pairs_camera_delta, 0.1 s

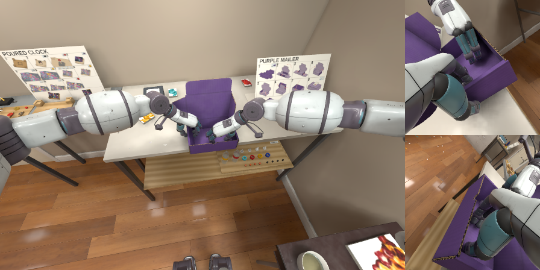R 88 23 785, -5 43 90, -99 9 -9, 45, tips 19 26 152, 28 91 154, 6 91 155. L -69 -5 800, -1 55 84, -99 11 -9, 25, tips 23 -39 152, 29 -85 154, 6 -84 154. Base. Head -4 53. Camera 1512, 0 -61 -80

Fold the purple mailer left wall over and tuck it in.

R: position x=+3 y=+10 z=+8 rotation rx=-0.6 ry=+0.4 rz=-0.8 grip=+1 thumb thumb_x=+3 thumb_y=-1 thumb_z=+1 index index_x=+2 index_y=+0 index_z=+1 middle middle_x=+0 middle_y=+0 middle_z=+0 | L: position x=-4 y=+1 z=+4 rotation rx=-0.2 ry=-0.4 rz=+0.1 grip=-16 thumb thumb_x=+0 thumb_y=-5 thumb_z=-1 index index_x=+0 index_y=+7 index_z=-1 middle middle_x=+0 middle_y=+4 middle_z=-1 | base forward=+0 left=+0 turn_left=+0.0
